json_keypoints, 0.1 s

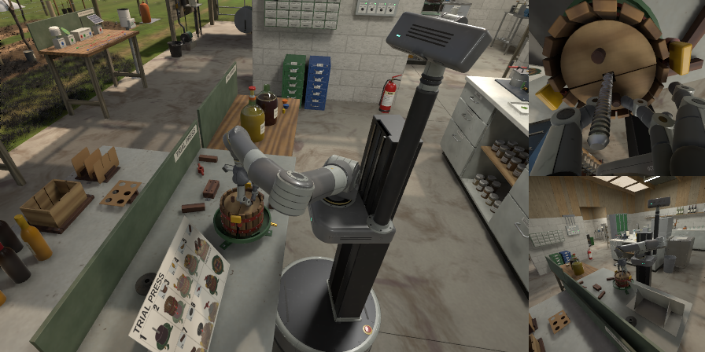R 397 -52 957, -17 8 -98, -52 -85 2, 13, tips 0 -21 176, 30 95 176, 0 16 178, -30 95 177. Base. Camera 370 878 1790, -2 -79 -61, -100 2 1
{"arm": {"points": [417.1, -61.2, 1074.6, 405.4, -37.7, 956.3, 388.2, -66.2, 957.0], "thumb": [0.0, -20.6, 175.9], "index": [30.3, 94.5, 176.5], "middle": [0.0, 16.1, 177.6], "ring": [-30.3, 95.1, 176.5]}, "base": [0.0, 0.0, 0.000]}

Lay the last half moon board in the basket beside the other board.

{"arm": {"points": [417.2, -61.1, 1084.6, 407.7, -33.9, 966.2, 386.0, -69.7, 967.1], "thumb": [0.0, -26.0, 175.3], "index": [30.3, 98.5, 174.6], "middle": [0.0, 21.6, 177.1], "ring": [-30.3, 99.0, 174.7]}}
